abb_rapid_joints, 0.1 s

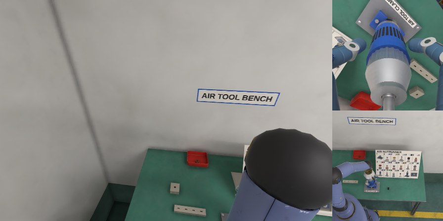R joints 48 7 -12 130 2 43 -138, 228 -276 163, 0 0 -100, 22 98 0, 67, tips 0 -42 147, 36 20 146, -37 21 146. Torso joints 539. Base. Camera 27 125 788, 83 -25 -50, -28 -96 0
MoveAbsJ [47.7,7.5,-11.8,130.3,2.4,42.7,-138.3], vmax, fine, tool0;
g_MoveTo 67.5;
Set_thumb [0.0,-41.9,146.8];
Set_index [35.8,20.3,146.0];
Set_middle [-36.5,21.1,146.3];
Set_torso [539.4];
Set_base [0.0,0.0,0.0];

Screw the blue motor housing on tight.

MoveAbsJ [47.5,7.2,-11.7,130.3,2.3,42.8,-138.0], vmax, fine, tool0;
g_MoveTo 55.5;
Set_thumb [0.0,-32.9,146.8];
Set_index [28.8,17.3,147.0];
Set_middle [-29.5,17.1,147.3];
Set_base [0.1,0.1,0.0];
